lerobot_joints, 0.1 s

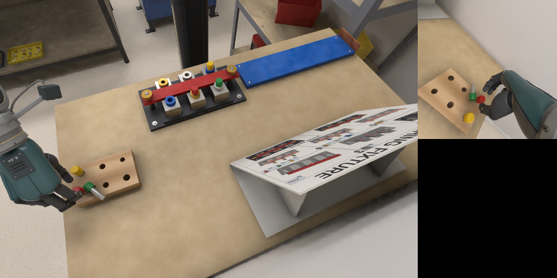R joints 58 82 -66 83 95 -45 -14, 538 -487 930, 0 0 -100, 98 18 0, 28, tips 15 25 124, 23 68 125, 6 68 125, -10 40 66, -21 39 59. Torso joints 699. Base. Camera 757 -259 1386, -43 17 -89, 37 93 0
{"j1.pos": 58.0, "j2.pos": 82.3, "j3.pos": -65.8, "j4.pos": 83.3, "j5.pos": 95.2, "j6.pos": -45.4, "j7.pos": -13.8, "grip.pos": 29, "thumb_x.pos": 14.9, "thumb_y.pos": 25.5, "thumb_z.pos": 124.1, "index_x.pos": 23.4, "index_y.pos": 68.3, "index_z.pos": 125.1, "middle_x.pos": 6.4, "middle_y.pos": 68.1, "middle_z.pos": 124.9, "ring_x.pos": -9.6, "ring_y.pos": 40.4, "ring_z.pos": 65.9, "little_x.pos": -21.4, "little_y.pos": 39.4, "little_z.pos": 59.3, "t1.pos": 699.1, "forward.pos": 0.0, "left.pos": 0.0, "turn_left.pos": 0.0}

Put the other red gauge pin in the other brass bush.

{"j1.pos": 56.4, "j2.pos": 81.6, "j3.pos": -66.3, "j4.pos": 82.5, "j5.pos": 95.6, "j6.pos": -43.3, "j7.pos": -14.7, "grip.pos": 29, "thumb_x.pos": 15.0, "thumb_y.pos": 25.6, "thumb_z.pos": 124.0, "index_x.pos": 23.7, "index_y.pos": 67.7, "index_z.pos": 125.0, "middle_x.pos": 6.4, "middle_y.pos": 67.9, "middle_z.pos": 125.1, "ring_x.pos": -10.4, "ring_y.pos": 40.3, "ring_z.pos": 65.7, "little_x.pos": -21.3, "little_y.pos": 39.4, "little_z.pos": 59.3, "t1.pos": 699.1, "forward.pos": 0.1, "left.pos": 0.0, "turn_left.pos": 0.0}
